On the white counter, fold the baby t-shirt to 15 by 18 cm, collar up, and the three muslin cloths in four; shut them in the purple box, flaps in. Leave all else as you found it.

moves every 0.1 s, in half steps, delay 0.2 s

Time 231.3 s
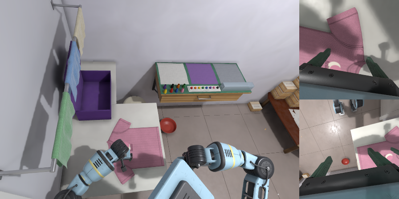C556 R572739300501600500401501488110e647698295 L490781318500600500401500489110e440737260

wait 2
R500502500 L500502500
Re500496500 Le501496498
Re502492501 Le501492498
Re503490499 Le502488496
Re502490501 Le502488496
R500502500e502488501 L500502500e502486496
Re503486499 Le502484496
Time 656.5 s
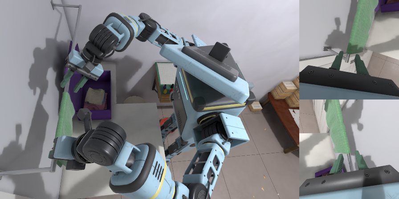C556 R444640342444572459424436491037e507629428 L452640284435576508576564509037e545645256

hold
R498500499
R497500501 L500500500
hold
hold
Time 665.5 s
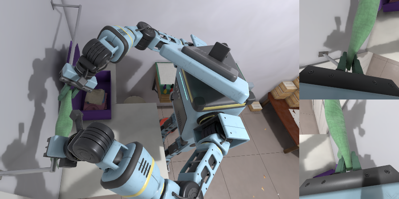C556 R439648334444572459424436491016e507634420 L445648287435576508576564509016e541648258

R506492501 L510492502
R506492501 L510492502
hold
hold
R504496502
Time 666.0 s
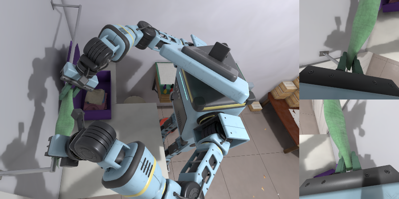C556 R440647334444573459424436491016e507633420 L446647287435576508576564509016e541648258

hold
hold
hold
hold
hold
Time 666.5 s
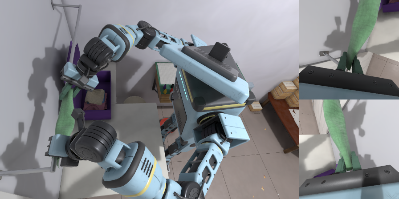C556 R440647334444572459424436491016e507633420 L446647287435576508576564509016e541648258

hold
hold
hold
hold
hold
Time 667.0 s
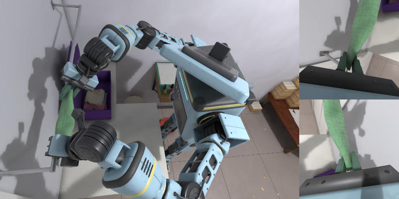C556 R440647334444572459424436491016e507633420 L446647287435576508576564509016e541648258

hold
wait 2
R504494502499500502496 L504494500500500500496
hold
L504492500
R506492501 L506492501
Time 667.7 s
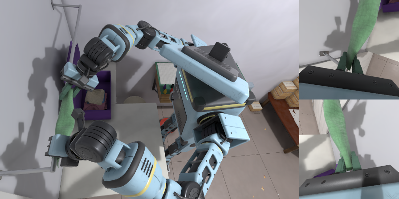C556 R440647334444572459424436491016e507633420 L446647287436576508576564509016e541648258

L506490501
R506492501 L506490501
R506492502
L504492502
R504494502
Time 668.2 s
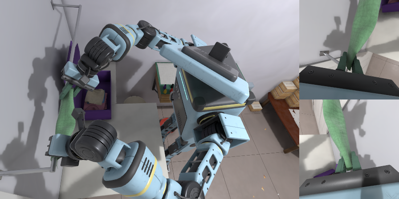C556 R441646334444572459424436491016e507633420 L446646287436576508577564509016e541647258

R504494502 L506492501
hold
R504492502 L506492502
L502494501
R502498501 L498504499498500499497
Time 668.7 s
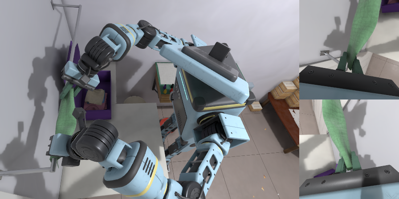C556 R442645334444572459424436491016e508632420 L448644287435576508576564509012e542647258

R496504500501502498497
R496504500501500498497 L498504499501500498497
R496504500500500500497 L498500499
R494506499500500500497 L492502499500500500497
R494506499 L494502499
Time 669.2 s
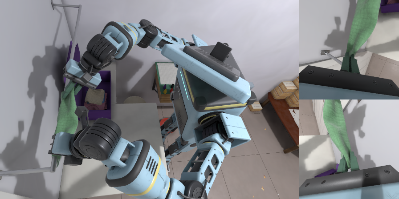C556 R443644334444572459424436491008e508632420 L449644287436576508577564509003e542646258

R496506500503500499497
L494502498500500500506
L496502498
R496504500500502500506 L496500500
R498504499 L498500499
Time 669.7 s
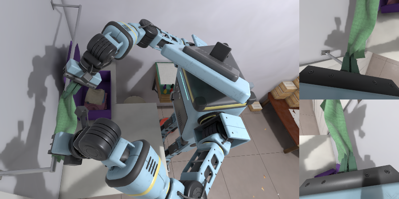C556 R443644335444572459424436491002e508632420 L448644287436576509576564509003e542646258

L498500499
R498502499
hold
hold
hold
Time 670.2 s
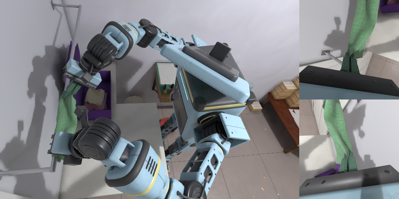C556 R443643334444572459424436492003e508631420 L448644287436576508576564509003e542646258

L500500500
hold
hold
R500500500500498500504 L500498500500500500504
R502500501 L500496500
R502498501 L502496501
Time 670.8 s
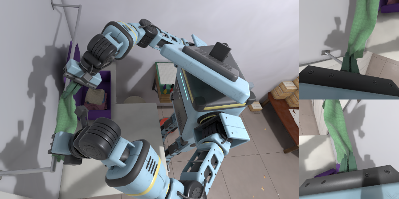C556 R443644334444572459424436491003e508631420 L449644287436576508576564509003e542646258

R504494500 L504494500
R506492501 L506492501
R508490501 L508490501
R509486504 L512488503
R511484505 L514486504
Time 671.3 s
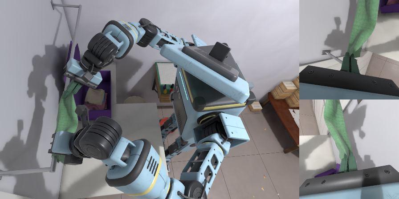C556 R444642335444572459424436491003e508631421 L450642287436576508576564509002e542645258

R512482503 L515484505
R514484504 L515486505
R515484506 L515486505
R515486506 L517488507e511492496
R515490506 L518490508e513490495
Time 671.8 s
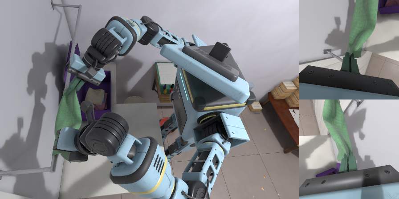C556 R447638336444572459424435491003e510628423 L453638288436576508576564509002e544644257

R517494507 L519494506
R518494510501500498500 L518494508
R517500512 L519502512
R518502514 L520502515501500498500
R519502517501502498500 L519502517
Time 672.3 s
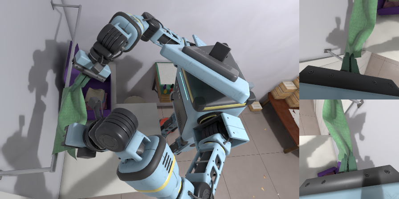C556 R452636338444572459424436491003e510626427 L458636291436576508576564509002e546643256

R519502521 L519502521501500498500
R520504524502500496500 L522502525500500496500
R522504529502500496500 L523504527
R524506530502502494500 L521506531502500496500
R524508530502502494500 L523508532502500496500
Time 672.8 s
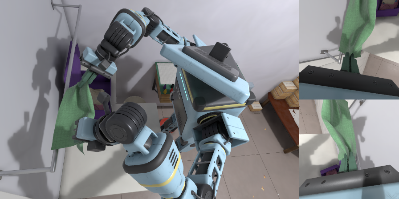C556 R457636343445574460423437491003e509624435 L464637296437577508578562509002e547642255

R525510533502500494500 L524508534500500496500
R526512535502500494500 L524510536500500496500
R524512534502502494500 L522512534501500494500
R515508522 L515508522
hold
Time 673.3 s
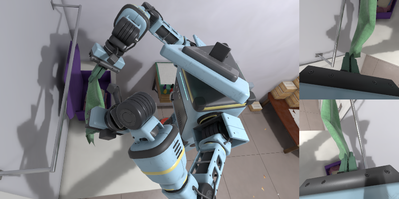C556 R464639352448576462420441491003e509624444 L470639305440580508580559509002e547641256

hold
hold
hold
hold
hold
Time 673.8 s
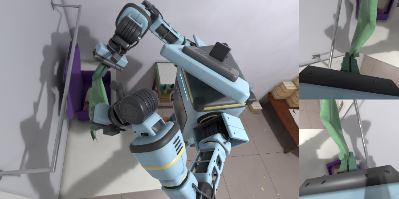C556 R465640354448577463419442491003e509624445 L471640307441580509581558509002e547641256

hold
hold
hold
hold
hold
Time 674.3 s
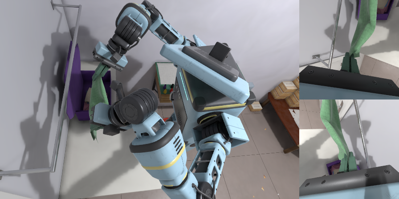C556 R465640354448577463419442491003e509624445 L471640307441580508581558509002e547641256

hold
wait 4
R506508502500502500500 L502508501500502500500
R511514505501504498500e505494509 L503514503501506498500
R513518506501506498500 L503518503501508498500
R515520505501508498500 L500522504501508498500
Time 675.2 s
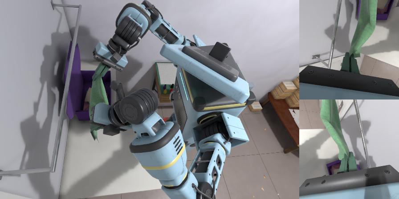C556 R466641354448577463419442491003e509623446 L472641307441580509581558509002e547642256

R517530507500510496500 L499528506501510498500
R518534510500512496500 L498532510500510496500
R520538513501514494500 L498538514500512496500
R522542514501514494500 L497544516501514494500
R523548517502516494500 L497548518501516494500
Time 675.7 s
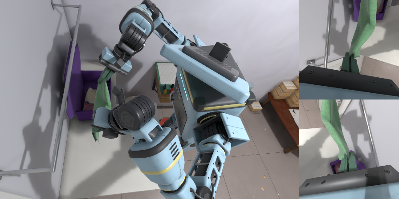C556 R470648356447579468417444499003e510623448 L472648309445582514583556502002e546646254

R524554519502518494500 L497552523501518494500
R526554520501518492500 L496556524501518494500e494518498
R527558523501520492500 L496558524501518494500
R527560523501520492500 L497558527499518493500
R525560522501520492500 L496560529499520493500
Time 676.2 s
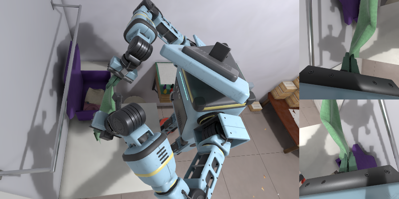C556 R477662362447582478415449512003e509625451 L471662314452585523585551489002e545652253

R525560522501520492500 L495562531498520495500
R527558523501520492500e497504501 L494560528498518495500
R525558522501520492500e498502499 L496556529498518495500
R526556520499518493500 L496556529497518492500
R524556519499518493500 L497556532496516494500
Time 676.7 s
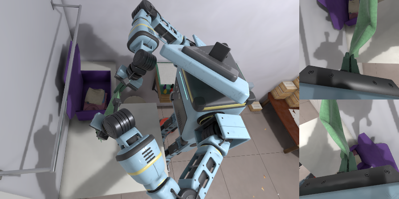C556 R484678368450586488415454527003e508626451 L470678322462588529585546473002e540659255

R522552520499518493500 L495552531496516494500
R524554521501518492500 L496554533496518494500
R523554523501518492500 L496554533496516494500
R523554523499518493500 L498554536495516496500
R523554523499518493500 L497554538495518496500e477514523
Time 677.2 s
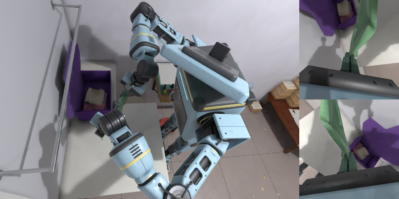C556 R490692373454589496418460541003e505630450 L469693331472591531582540458002e534664259

R523554523499518493500 L498554540496518494500
R521554522499518493500 L498552540498518495500
R521554522499520493500 L499556539498518495500
R521552522499520493500 L497554538495518496500
R522552520499518493500e491518496 L497552538495518496500
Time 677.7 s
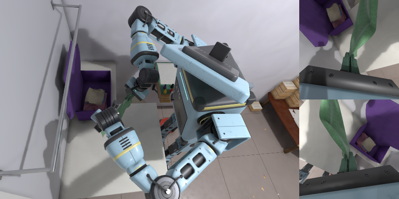C556 R496707379460591503424465555003e502636450 L468707341482593532575534444002e527669266

R521552518496518494500 L499552539496518494500
R520550513496518494500 L498550536496516494500
R520550513496518494500 L498550534497518497500
R519548511496518494500 L500550530497518497500
R521548507496518494500 L501548529495518496500
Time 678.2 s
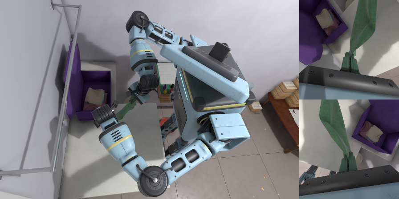C556 R501721384466594507433471569003e499642449 L467721351491595531567528431002e521675275

R519546502496518494500 L500544526495518496500
R520546500496520494500 L500546526495518496500
R520546498494522493500e491528485 L502548527493520495500
R519544495493522495500 L502544525493522495500
R519544495493522495500 L502542525493522497500
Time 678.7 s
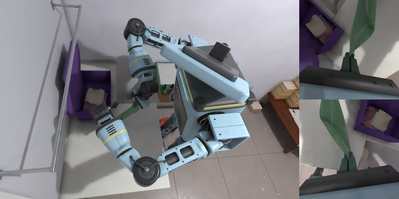C556 R507734385473596509446477581003e496651446 L467734359501596528555523420002e516681285

R520544493494520493500 L503544523493520497500
R517540492494518493500 L502542520493518497500
R514538493495516496500 L502538516494516498500
R511538494496512498500 L502536512496512498500
R509536495498508499500 L501536507496508500500
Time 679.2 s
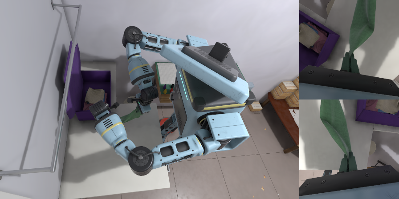C556 R511745384479598508461484591003e494660443 L468746365509597521539516409002e513686295

R503532497 L501534503
R501530498 L502532501500500500500
R501530498498500499500 L501528498
R501528498e499514491 L501526498
R500524500e499510491 L501526498
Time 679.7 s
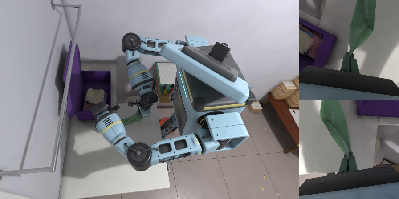C556 R513754383480598508465486593003e493667441 L468755366510598518535514407002e513690298

R500522500e501512494 L501524498
R502514501e502510496
R500504500e501504498 L500502500
R500500500e501502498
hold
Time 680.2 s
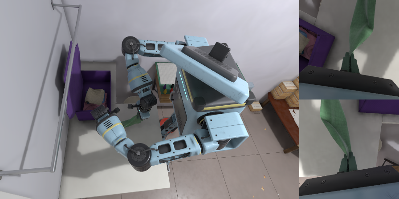C556 R513759382481598507465486593003e493669439 L468760366510598518535514407002e513692299

hold
hold
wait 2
Re501508503
Re500532515
Re500554526
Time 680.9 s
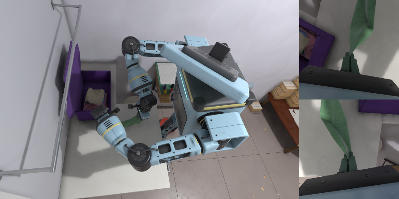C556 R513760382481598507465486593003e493670440 L468760366510598518535514407002e513692299

R500502500e502564527
Re507562525
Re509562524
Re513562521
R502510501e510552513 L500510500
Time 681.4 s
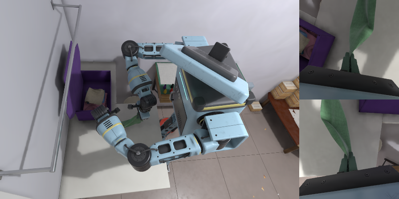C556 R513759382481598507465486593003e494685447 L468760366510598518535514407002e513692299

R501518498e508532501 L499518497
R502524496 L502526494
R502524494 L502524494
R505524493 L503524493
R503522493 L503522493
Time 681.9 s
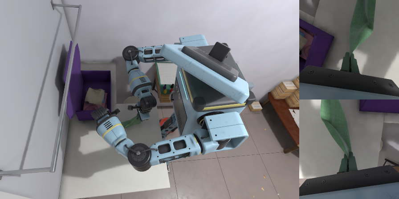C556 R513763382481598507465486593003e496694448 L469764365510598519535514407002e514695299

R504520491502500501500 L504520491
R505518489 L505520489
R504516486502500501500 L505516485502500501500
R506516485504498502500 L505516483504500502500
R507516483504498502500 L508516482506500502500
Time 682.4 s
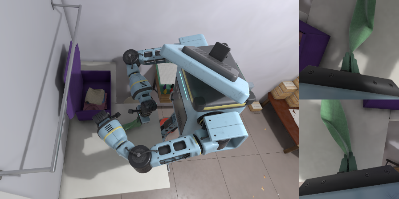C556 R514769379480598508465485593003e497698444 L470770363510598519535514407002e515697297

R508514482504498502500 L509514480506498502500
R506514481506500502500 L508514477506498502500
R506514481506498502500 L507514479506498502500
R508516482506498502500 L509516480506498502500
R507516483506498502500 L509516480506498502500
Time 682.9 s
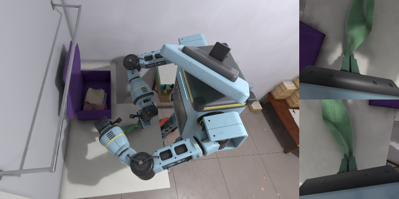C556 R516773375479597512465481592003e499701436 L472773357508597523536519409002e519700289

R508516482506498502500 L509514480506500501500
R506514481506498502500 L508514477506498501500
R506514481506498502500 L508516477506498502500
R508514482507498503500 L510516478507498503500
R508514482507498503500 L508514477507498503500
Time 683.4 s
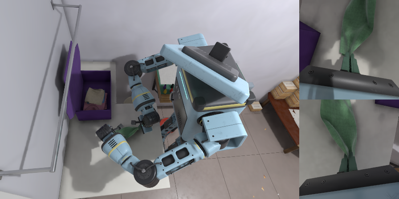C556 R518777370476596517463475590003e501703427 L474778351506596529538525411002e523703283

R505514483507498503500 L510514478507498503500e518502473
R505514483507498503500 L510514478507498503500
R507514483507496503500 L508514477507496503500
R507514483509496504500 L509514480509496504500
R505514483508498506500 L507512479509498504500
